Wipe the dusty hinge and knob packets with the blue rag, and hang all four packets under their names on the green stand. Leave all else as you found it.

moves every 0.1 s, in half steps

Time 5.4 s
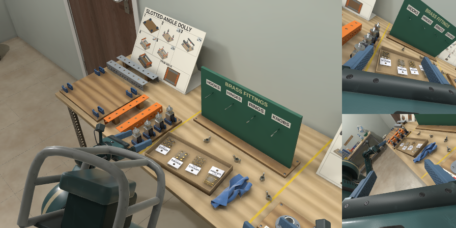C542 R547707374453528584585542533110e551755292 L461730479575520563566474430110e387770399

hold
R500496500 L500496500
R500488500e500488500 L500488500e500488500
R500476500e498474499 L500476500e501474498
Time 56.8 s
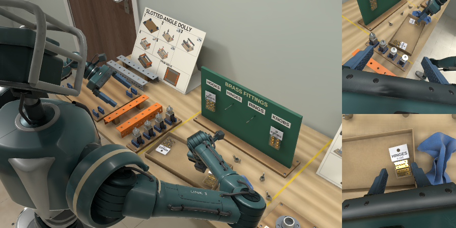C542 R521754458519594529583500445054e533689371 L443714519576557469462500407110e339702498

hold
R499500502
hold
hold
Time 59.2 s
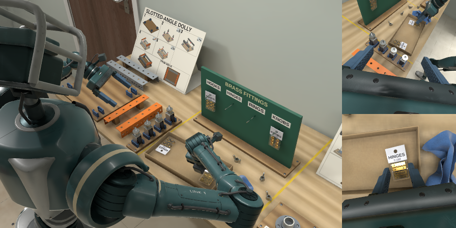C542 R520757459519594529584500446042e532691373 L443714519576557469462500407110e339702498

R498484496
R498486496
R498492499
hold
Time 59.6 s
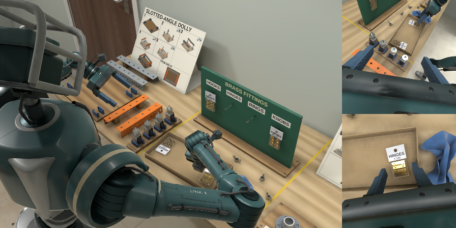C542 R519754459519594529584500446057e533690372 L443714519576557469462500407110e339702498

hold
R500500500
R500502500
R499512502
R500526504
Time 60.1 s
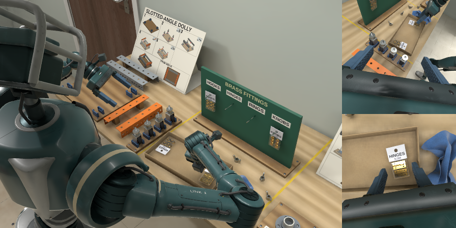C542 R519756459519594529584500446057e533690373 L443714519576557469462500407110e339702498

R500532504
R501530503
R501528503
R500526500
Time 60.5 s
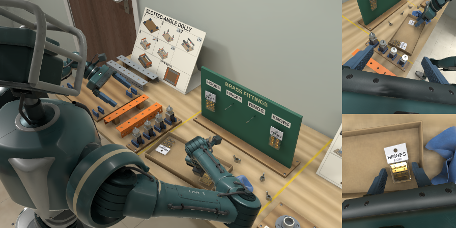C542 R519763460519594528584500446057e531693374 L443714519576557469462500407110e339702498

R500518500
R500510500
hold
hold
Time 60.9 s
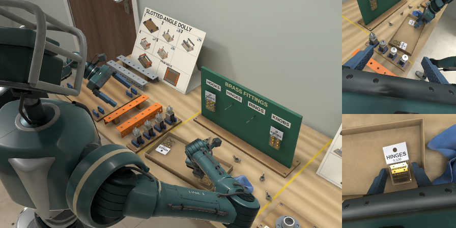C542 R519765460519594529584500446057e531694374 L443714519576557469462500407110e339702498

R500500500500500500476
hold
hold
hold
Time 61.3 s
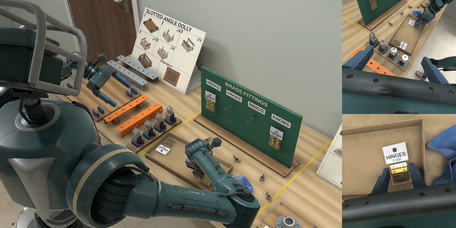C542 R519765460518594529584500446043e531694374 L443714519576557469462500407110e339702498

hold
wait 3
R500478500
R502456504501500498500
R509446520512504489500
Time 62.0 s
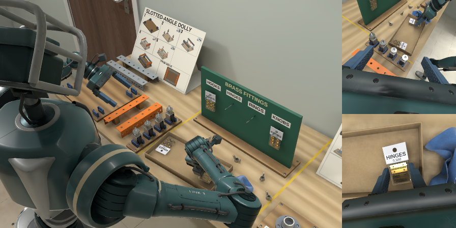C542 R519760460519594529584500446043e532692374 L443714519576557469462500407110e339702498

R513448539525506478500
R518462554535508470500
R521476560539510463500
R523482561542510463500
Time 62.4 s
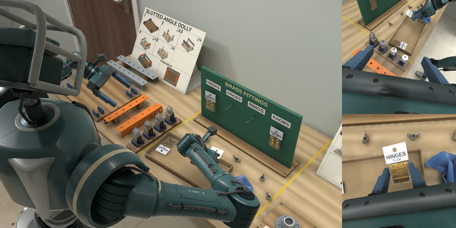C542 R523752470540579547580495440043e530694376 L443714519576557469462500407110e339702498

R520480562545510462500
R521480560545508462500
R520482559543508461500
R521480558544508464500
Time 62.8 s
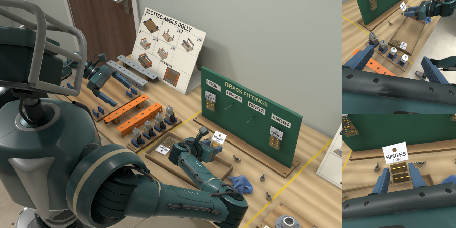C542 R528747484561546564574494433043e524703381 L443714519576557469462500407110e339702498

R519480557544508464500
R517480556544508464500e457530551
R514480553543506465500
R510482541534504472500
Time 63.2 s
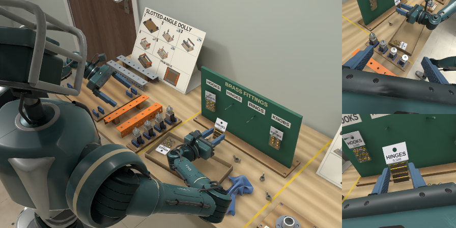C542 R532742496572506569569498428043e515710392 L443714519576558469462500407110e339701498

R506488528524502480500
R505494515512502489500
hold
R500500500501500498500
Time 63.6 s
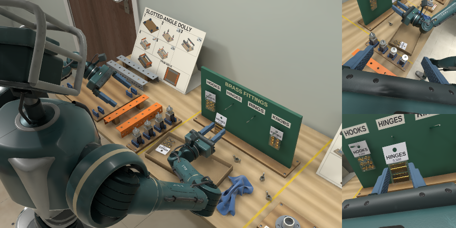C542 R533741499573492568568500427043e511712397 L443714519576557469462500407110e339702498

hold
hold
R504486505
R508470510
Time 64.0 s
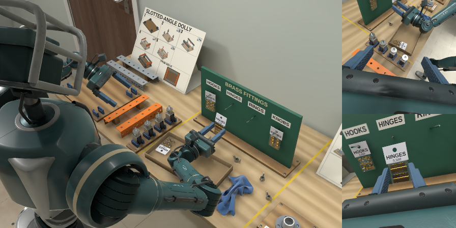C542 R533740500573491568568500427043e511711397 L443714519576557469462500407110e339702498

R511468512
R513476513
R513488513
R513496513
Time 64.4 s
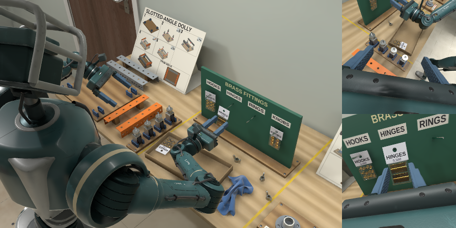C542 R536734502573491568568500427043e513709398 L443714519576557469462500407110e339702498

R517500518
R523500524
R526502526
R526502523
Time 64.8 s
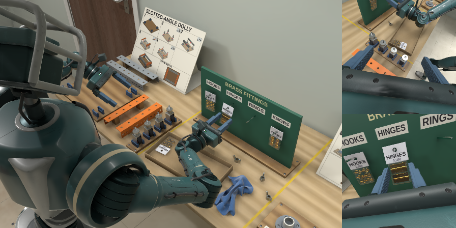C542 R541735507573491568568500427043e511708402 L443714519576557469462500407110e339702498

R515502514
hold
R500500500
hold
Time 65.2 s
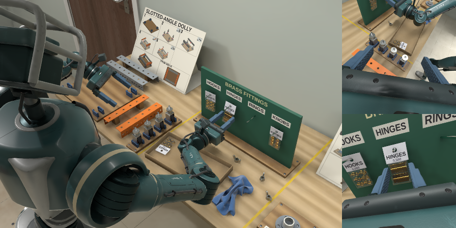C542 R543735509573491568568500427043e510707404 L443714519576557469462500407110e339702498

R500500500500500500518
R500500500
hold
hold
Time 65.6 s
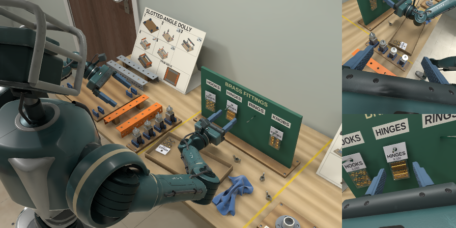C542 R543735509573491568568500427061e510707404 L443714519576557469462500407110e339702498

R498500496
R481500481
R460502466501500506500
R442504457510502522500e509516466
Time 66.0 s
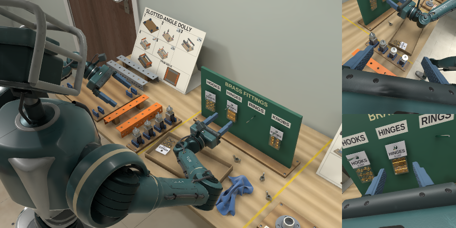C542 R537735504573493568568503427061e512709400 L443714519576557469462500407110e339702498

R436510460518506542500
R441514477527508559500
R449518494533508572500
R456518503535510576500
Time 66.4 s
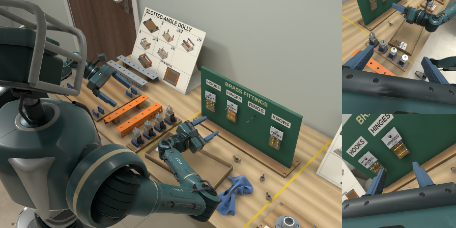C542 R524738500575514564552547429061e509714395 L443714519576557469462500407110e339702498

R456518503533512575500
R454518502533518572500
R454520502533522572500e464522506
R451518503531526571500
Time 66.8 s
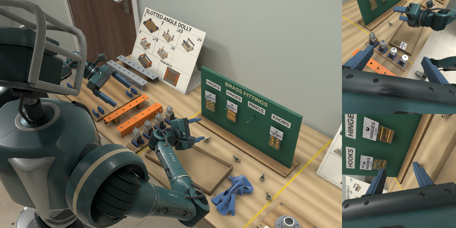C542 R515742500569539561506581442061e502720395 L443714519576557469462500407110e339701498

R452518501528530572500
R453518499527536571500
R455516500524540567500
R452518501523544566500
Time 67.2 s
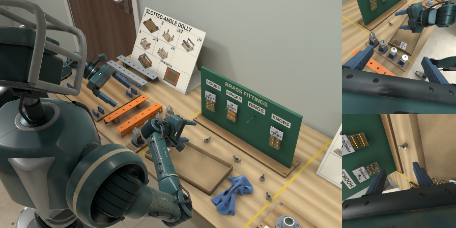C542 R504746501558561553449579465061e491724398 L443714519576557469462500407110e339701498

R451518500521548565497
R451516500517552563500
R452516498514554561500
R452516498512558557500e456492534
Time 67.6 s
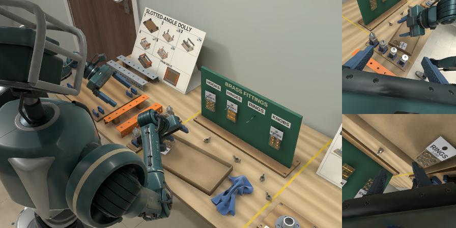C542 R493750500543580542412547502058e476726403 L443714519576557469462500407110e339701498

R451516500508560555496e481484535
R452514501507562554500e491480534
R452512498505560553500e496482528
R461508499504550543500e506486520
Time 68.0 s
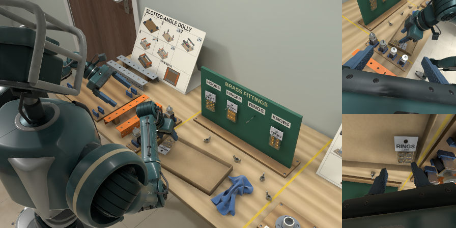C542 R483752500526592531411510545054e473723410 L443714519576557469462500407110e339701498

R471508501502536532500e513490513
R483504501501518517500e510494506
hold
hold
R503500499500500500500
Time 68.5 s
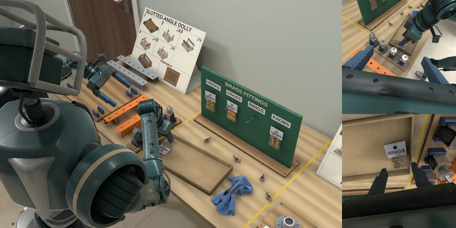C542 R480753500519594528416500555054e475721412 L443714519576557469462500407110e339702498

R503502502500502500483
R506508509
R509514515500502500468
R512518519
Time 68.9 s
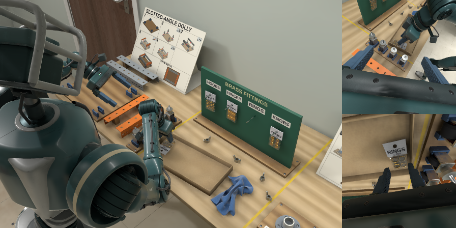C542 R481755502519594528417500556035e475721413 L443714519576557469462500407110e339702498

R512520519500502500473e510486514
R512520519e513486513
R513520517500502500483
R507524511
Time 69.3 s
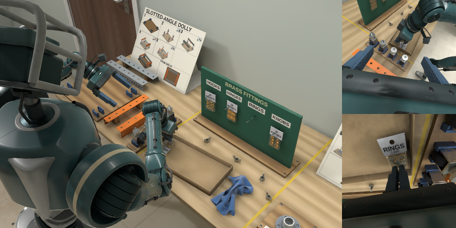C542 R484759506520594527418500557000e476718416 L443714519576557469462500407110e339702498

R503526507
R502520501
hold
R506510494
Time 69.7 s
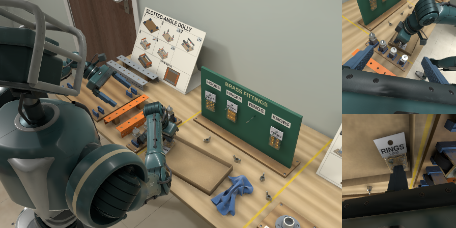C542 R484762507520594528418500557000e476717416 L443714519576557469462500407110e339701498

R510510492
R515510488
R515508488498500499514
R511494490
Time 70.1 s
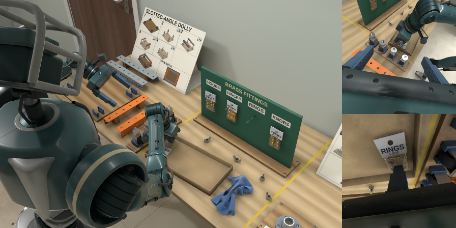C542 R486762506520594528418500557000e477718415 L443714519576557469462500407110e339702498

R504480490498500499528
R495472490500500500500
R489476484500500500525
R488480481
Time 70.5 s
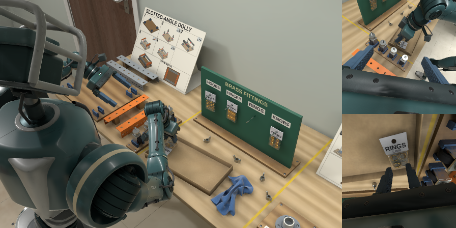C542 R486757503520594528418500557035e478720413 L443714519576557469462500407110e339702498

R487482480500500500521
R487482480
R487484483
R493490489
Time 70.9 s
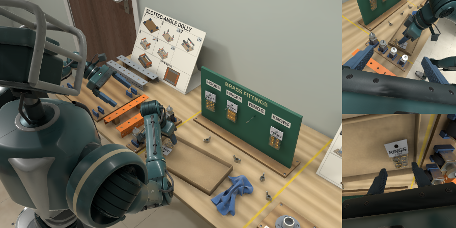C542 R483754499520594528418500557056e477722411 L443714519576557469462500407110e339702498

hold
hold
hold
R506510513500500500497
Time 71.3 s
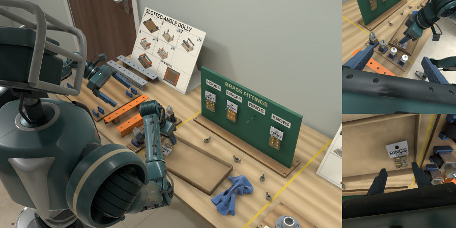C542 R483753499520594528418500557055e477722410 L443714519576557469462500407110e339702498

R510522525
R509530520
R503536507
R502536501
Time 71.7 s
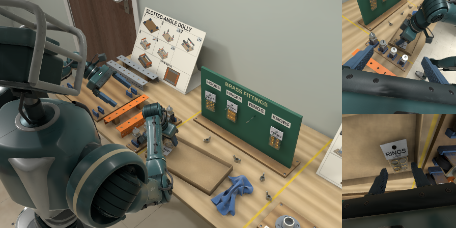C542 R484760502520594528418500557053e477721412 L443714519576557469462500407110e339702498

R502534501
R500524500
R498512499
R500504500
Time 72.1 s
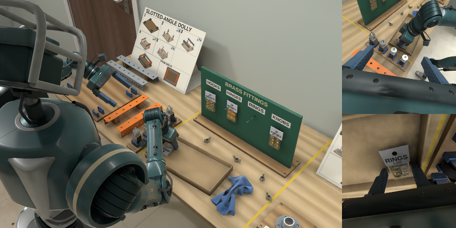C542 R484764502520594528418500557053e476721412 L443714519576557469462500407110e339702498

hold
hold
R500500500500500500480
hold
hold
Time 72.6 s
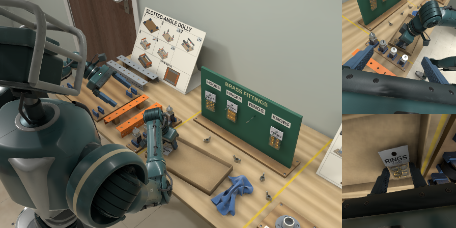C542 R484765502520594528418500557044e476721412 L443714519576557469462500407110e339702498

hold
hold
hold
R500476500
R503452499498496499500
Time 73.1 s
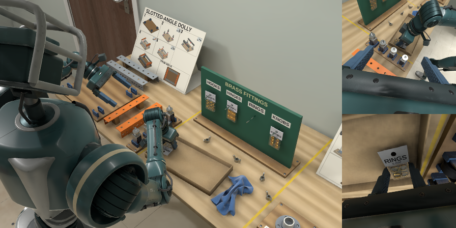C542 R484763502520594528418500557043e476721412 L443714519576557469462500407110e339702498

R519444496496478488500
R541452488493458474500
R556466486492444464500
R560480483491438461500
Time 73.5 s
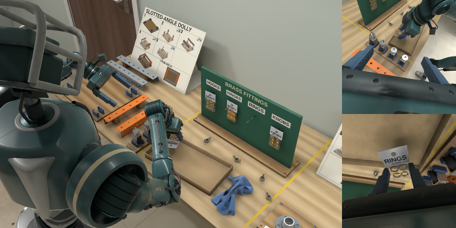C542 R492753500528591530407517533043e485720410 L443714519576557469462500407110e339702498

R561486481488434459500e573490466
R561486481486434458500
R563486483484436457500
R563486483483438456500
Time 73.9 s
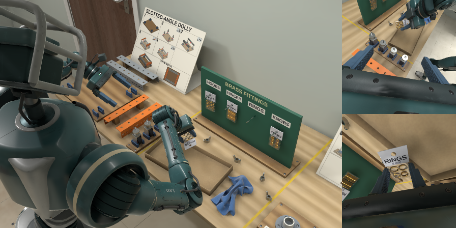C542 R505750496539584538414548484043e500717402 L443714519576557469462500407110e339702498

R561486481482440453500
R560486483480440452500
R560486483477442453500
R561484481476446452500
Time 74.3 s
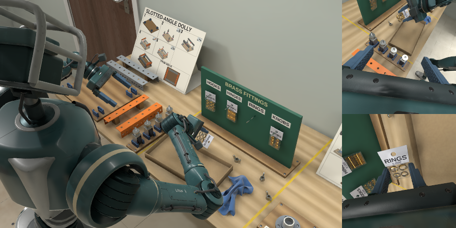C542 R518746492549575546451566443043e513711394 L443714519576557469462500407110e339702498

R561484481473448448500
R561486481472448447500
R561486481470450446500
R561486481470454446500
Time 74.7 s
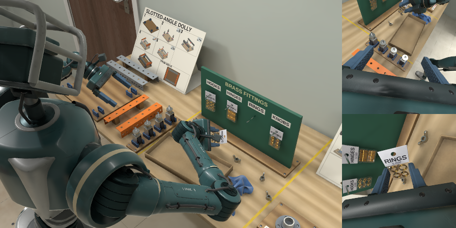C542 R532743488558563552504561421043e523703388 L443714519576557469462500407110e339702498

R559484480468456445500
R559484480467458444500e534454476
R558484482466460441500
R557484484467462444500
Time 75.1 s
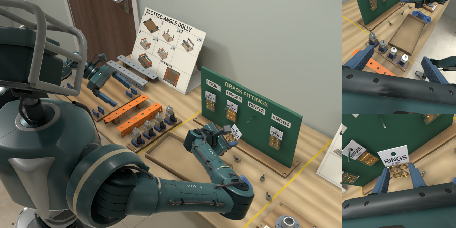C542 R545740484565550557550528418043e530693382 L443714519576557469462500407110e339702498

R545488485474468455500
R532492490481478467500
R518496494490488482500
hold
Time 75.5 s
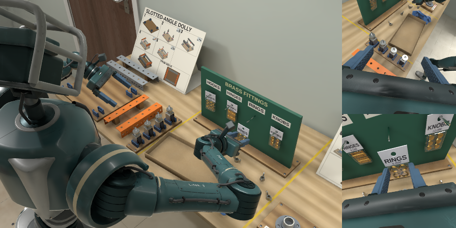C542 R552738481567542561568500427043e532689379 L443714519576557469462500407110e339702498

hold
hold
R498500499500500500500
R499498502
R504490509
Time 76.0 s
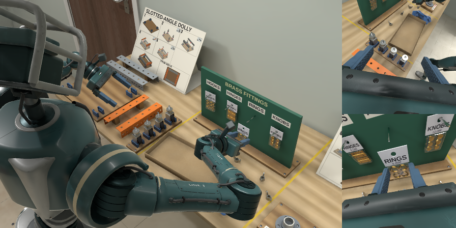C542 R552738482566542562568500427043e532689379 L443714519576557469462500407110e339702498

R510482518
R512484519
R512492515
R511496512
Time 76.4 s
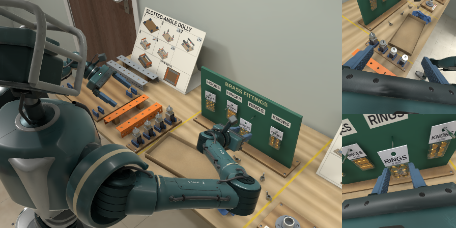C542 R555735485566542562568500427043e533687381 L443714519576557469462500407110e339702498

R513498513
R517500518
R524502522
R526502523
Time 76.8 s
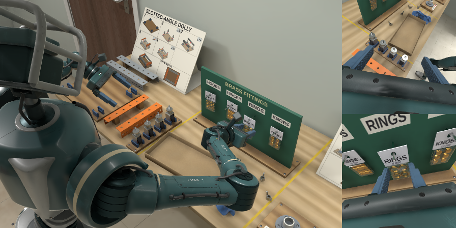C542 R559735489566542562568500427043e532687384 L443714519576557469462500407110e339702498

R522502521
R513502513
hold
hold
hold
